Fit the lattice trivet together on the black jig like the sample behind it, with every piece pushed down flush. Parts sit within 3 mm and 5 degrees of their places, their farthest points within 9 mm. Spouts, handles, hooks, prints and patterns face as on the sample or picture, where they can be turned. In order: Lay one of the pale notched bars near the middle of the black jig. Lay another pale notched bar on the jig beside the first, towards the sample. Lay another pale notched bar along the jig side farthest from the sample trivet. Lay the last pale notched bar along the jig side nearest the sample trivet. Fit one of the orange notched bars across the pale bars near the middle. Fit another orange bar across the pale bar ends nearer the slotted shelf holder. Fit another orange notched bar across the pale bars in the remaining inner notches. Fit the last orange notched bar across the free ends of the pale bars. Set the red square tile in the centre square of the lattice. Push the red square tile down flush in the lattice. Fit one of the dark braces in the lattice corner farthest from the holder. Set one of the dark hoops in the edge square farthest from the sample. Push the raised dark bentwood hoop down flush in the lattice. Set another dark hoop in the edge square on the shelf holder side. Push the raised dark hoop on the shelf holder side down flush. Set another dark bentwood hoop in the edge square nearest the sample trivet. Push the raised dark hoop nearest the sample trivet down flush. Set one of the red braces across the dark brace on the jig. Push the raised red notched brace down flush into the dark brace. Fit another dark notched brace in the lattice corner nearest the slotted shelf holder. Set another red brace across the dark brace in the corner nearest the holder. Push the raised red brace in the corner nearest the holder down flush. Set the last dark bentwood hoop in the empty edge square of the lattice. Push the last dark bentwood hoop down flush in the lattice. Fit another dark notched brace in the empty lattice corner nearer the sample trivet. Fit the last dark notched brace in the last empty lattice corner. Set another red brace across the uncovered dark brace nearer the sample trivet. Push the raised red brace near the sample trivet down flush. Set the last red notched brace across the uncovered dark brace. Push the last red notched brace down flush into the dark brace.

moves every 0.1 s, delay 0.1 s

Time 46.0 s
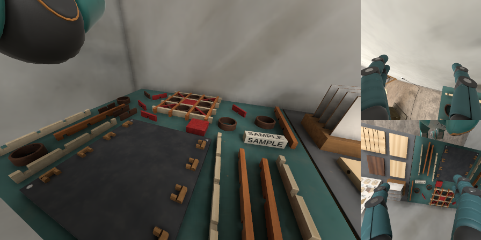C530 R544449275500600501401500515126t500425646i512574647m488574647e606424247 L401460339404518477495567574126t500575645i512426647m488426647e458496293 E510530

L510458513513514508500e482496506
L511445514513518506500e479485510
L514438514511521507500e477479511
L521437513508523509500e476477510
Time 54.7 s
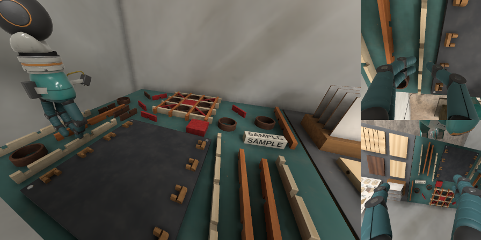C530 R544450275500600500401500515126t500425646i512574647m488574647e606425247 L428549320495600501592505461020t500519645i512482647m488482647e382455277 E510530

L499515500e502504503
L500511500501500500500e502505503
L500506500
hold
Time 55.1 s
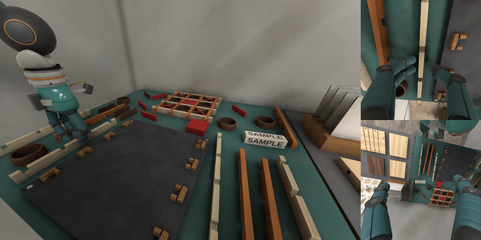C530 R544450275500600500401500515126t500425646i512574647m488574647e606424247 L428554320496600502592505461020t500519645i512482647m488482647e383456278 E510530

hold
L500500500t500496500i500504500m500504500
Lt500495500i500505500m500505500
Lt500495500
Lt500495500i500505500m500505500
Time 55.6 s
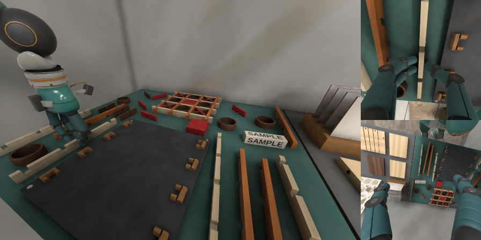C530 R544450275500600500401500515126t500425646i512574647m488574647e606424247 L428554320496600502592505461012t500515645i512486647m488486647e383456278 E510530

Lt500495500i500505500m500505500
Lt500495500i500505500m500505500
Lt500499499i500501499m500501499
Lt500487493i500510495m500510495
